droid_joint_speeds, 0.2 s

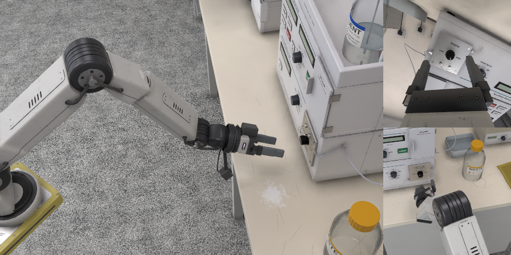R joints 34 50 102 28 -47 -46, 585 -395 997, 55 -78 -29, 60 61 -52, 68. Camera -6 -706 1918, 45 43 -78, 62 -78 -8

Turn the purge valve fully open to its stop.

[0.00, 0.00, 0.00, 0.03, -0.01, -0.03, 0.00]
